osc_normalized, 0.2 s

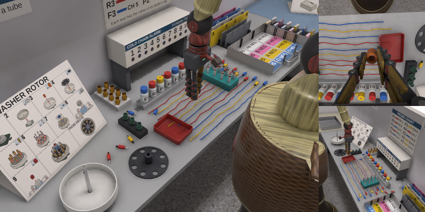R 389 -141 181, -1 -3 -100, 35 94 -3, 25. Base. Camera 175 729 871, 29 -70 -65, -93 -38 0

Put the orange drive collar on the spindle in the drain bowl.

[0.144, 0.312, 0.069, 0.009, -0.009, 0.000, 0.74, 0.000, 0.000, 0.000]
